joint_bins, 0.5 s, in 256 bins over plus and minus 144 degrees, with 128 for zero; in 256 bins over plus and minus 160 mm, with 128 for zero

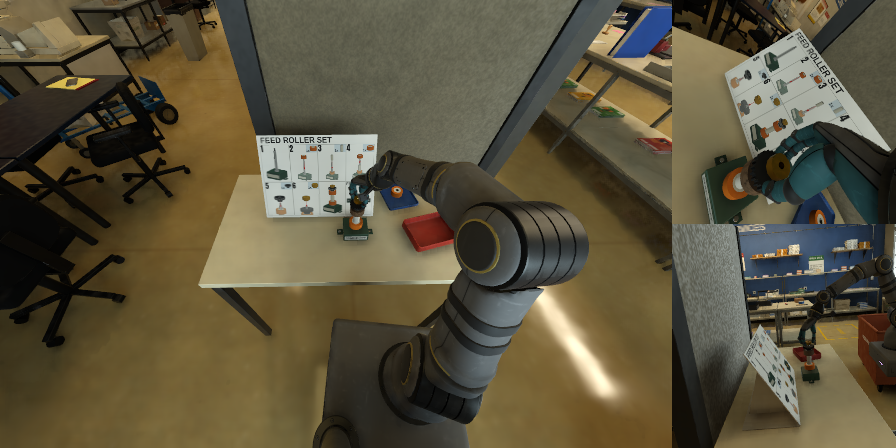R joints 12 15 26 106 15 28 -35, 511 142 997, -2 -1 -100, 82 57 -2, 34, tips 12 15 104, 20 63 106, 6 62 105. Torso joints 545. Base. Camera 14 166 1510, 61 6 -79, 10 -100 0

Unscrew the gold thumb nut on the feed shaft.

93 129 101 125 90 140 203 109 128 128 128 128 128 128 128 128 128 128 128 128 128
